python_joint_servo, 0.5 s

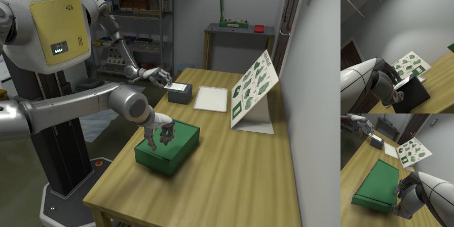R joints 54 55 -68 116 69 -47 1, 577 -110 904, 0 0 -100, 35 94 0, 27, tips 15 29 134, 26 72 135, 6 73 135, -11 44 71. L joints -40 59 -23 107 -104 -51 153, 333 436 839, 78 10 -62, -61 -8 -78, 26, tips 15 -29 134, 26 -71 135, 7 -71 135, -11 -44 71. Torso joints 768. Base. Camera 875 -633 1403, -37 76 -54, 90 44 0
right.servo_j([0.937, 0.963, -1.184, 2.020, 1.207, -0.816, 0.009])
right.gripper.move(0.027)
right.move_thumb(0.015, 0.029, 0.134)
right.move_index(0.026, 0.072, 0.135)
right.move_middle(0.006, 0.073, 0.135)
right.move_ring(-0.011, 0.044, 0.071)
left.servo_j([-0.701, 1.034, -0.395, 1.864, -1.822, -0.890, 2.672])
left.gripper.move(0.026)
left.move_thumb(0.015, -0.029, 0.134)
left.move_index(0.026, -0.071, 0.135)
left.move_middle(0.007, -0.071, 0.135)
left.move_ring(-0.011, -0.044, 0.071)
torso.move(0.768)
base.move(0.000, 0.000, 0.000)

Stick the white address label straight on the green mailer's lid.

right.gripper.move(0.028)
right.move_index(0.026, 0.073, 0.135)
left.gripper.move(0.011)
left.move_thumb(0.016, -0.035, 0.134)
left.move_index(0.026, -0.063, 0.135)
left.move_middle(0.007, -0.062, 0.135)
